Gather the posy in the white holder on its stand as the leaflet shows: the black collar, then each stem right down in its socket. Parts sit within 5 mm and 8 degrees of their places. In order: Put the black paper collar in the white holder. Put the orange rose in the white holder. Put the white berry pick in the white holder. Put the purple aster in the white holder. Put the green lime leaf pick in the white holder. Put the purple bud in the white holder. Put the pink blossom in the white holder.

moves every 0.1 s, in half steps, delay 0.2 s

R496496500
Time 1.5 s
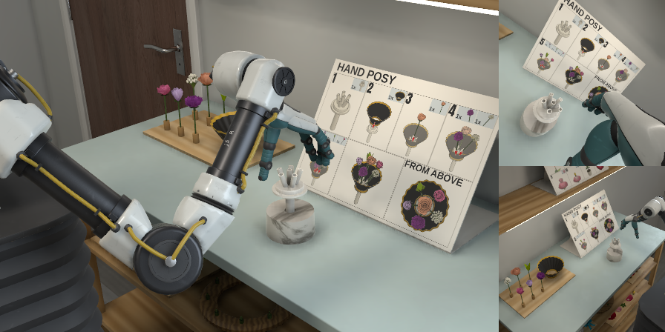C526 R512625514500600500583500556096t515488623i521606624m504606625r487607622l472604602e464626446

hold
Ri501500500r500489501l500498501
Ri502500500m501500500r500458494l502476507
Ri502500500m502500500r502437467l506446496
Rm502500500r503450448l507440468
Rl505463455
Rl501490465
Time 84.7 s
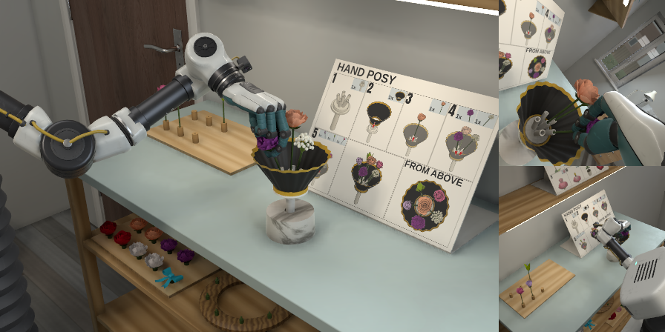C526 R505623527514594469584472453000t515538624i523548625m506555625r490540563l478539557e410617524

hold
Rm500499500
Rt500497500i501505501m501503501
Rt500486501i502517502m501513501r500500502l501500502
Rt500479501i501526501m500515500l500500502
Rt500481500m500517500r500500502l500500502
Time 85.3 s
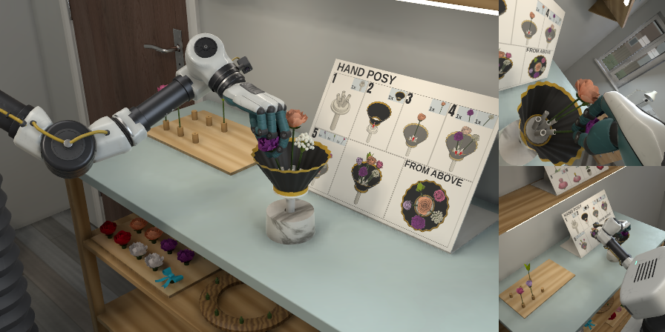C526 R505624527514594469584472453000t515538624i523549625m506557625r490540563l478539557e410617524

R498500502i500517498r500500503l500500502
Ri499513497m500506500
Ri499510498r500500503
Rr500500503
Ri500498501r500499503
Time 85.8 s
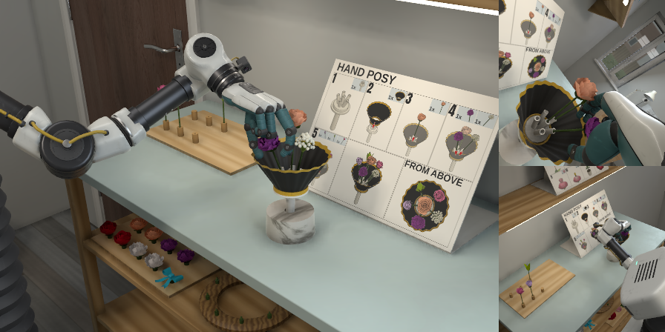C526 R505624527514594469584472453045t515517625i524576625m507577626r490541564l478539559e410617524

R498498502i500496501
R494486499i501495501
R489468493i501496501
R484446488
R478432487i500499500r500500499
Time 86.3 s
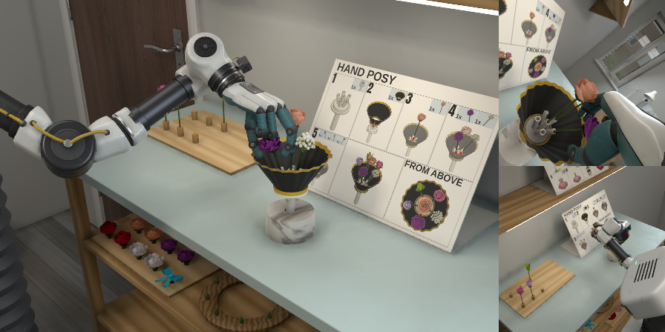C526 R505623527514594469584472453048t515516624i523580625m506578626r490540567l479539560e410617524

R477432491500498500500
R476442501498496500500
R469450528496488502500r500501499
R461452557496480502500
R455454580496472502500
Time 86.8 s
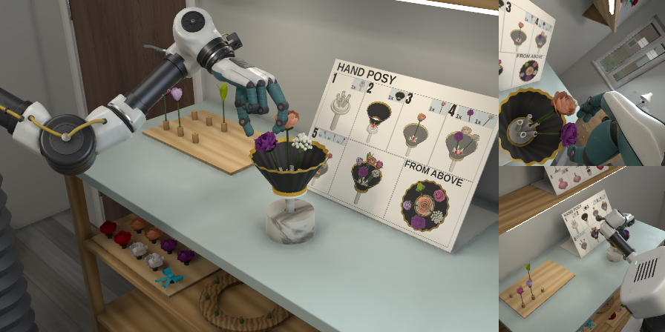C526 R500610525514594469584472454047t515516624i524577625m506578626r490540567l479539560e412613519

R453456590494468503500
R453460596494464503500
R456464598494462503500
R459470596494462503500
R463476593494464503500
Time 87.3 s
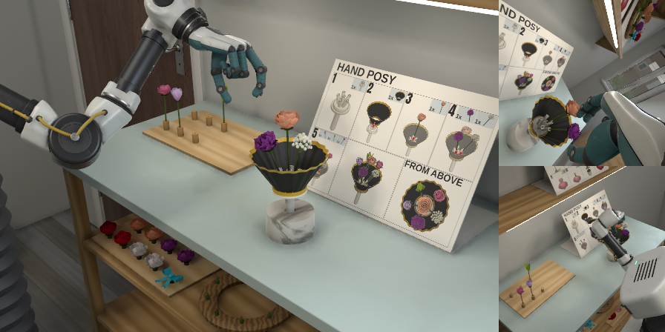C526 R490599544520593469593472477047t515516624i524577625m506578626r490540566l479539560e412616531

R465482593494462503500
R469484591492462503500
R473490588492462503500
R475494590494462503500
R477500588494464503500
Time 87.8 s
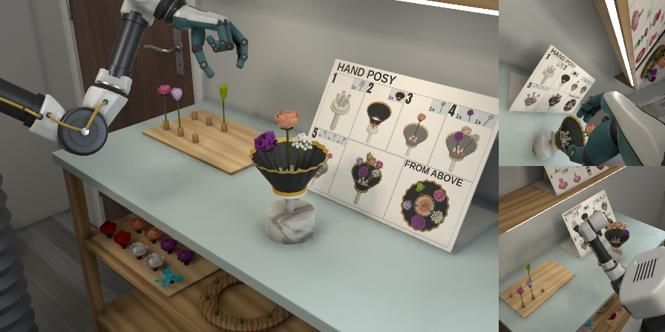C526 R482594568528592471596474511047t515516624i524577625m506578626r490540566l479539560e408619552

R481504587494464503500
R483508587494462503500
R484512585494462503500
R486518584493462505500
R490520584495462505500
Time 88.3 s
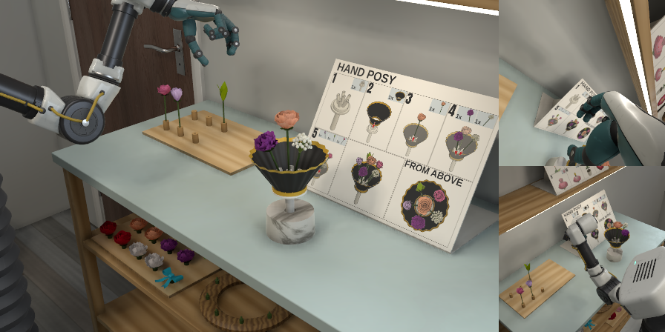C526 R477594591534591476588478543047t515516624i524577625m506578626r490540566l479539560e402619568

R492524584494462503500
R492526580494462503500
R492530582494462503500
R494532581494462503500
R494534581495462505500
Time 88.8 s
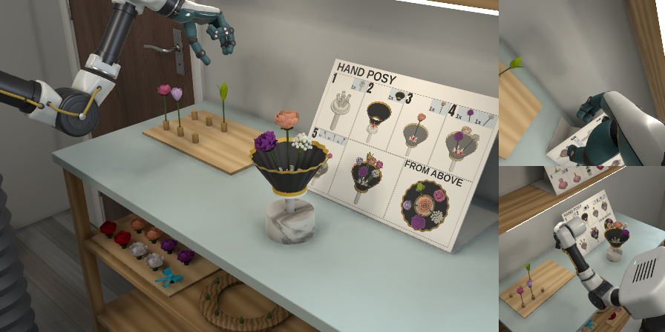C526 R475600610538591482571484568047t515516624i524577625m506578626r490540566l479539560e397618577

R494534581495464505500
R494538583494462503500
R494540583494462503500
R494542585494464503500
R495546589495464505500
